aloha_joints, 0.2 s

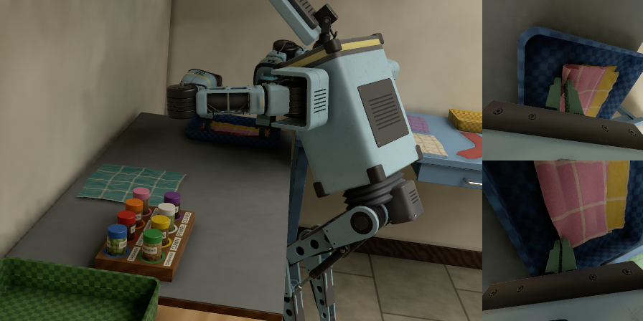R joints 129 -9 -101 112 -89 98 -93, 317 35 33, 20 -32 -93, 50 -78 37, 2. L joints 113 49 -87 120 -102 68 -77, 488 140 33, 21 -31 -93, 48 -79 38, 9. Torso joints 336. Base. Camera -858 1783 720, 55 -76 -35, -78 -61 11
[1.975, 0.860, -1.524, 2.088, -1.789, 1.186, -1.343, 0.08, 2.247, -0.153, -1.771, 1.959, -1.557, 1.707, -1.618, 0.02, 0.336, 0.000, 0.000, 0.000]

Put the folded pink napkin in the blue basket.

[2.008, 0.815, -1.536, 2.054, -1.747, 1.277, -1.339, 0.27, 2.226, -0.098, -1.738, 1.990, -1.569, 1.657, -1.638, 0.11, 0.336, 0.000, 0.000, 0.000]
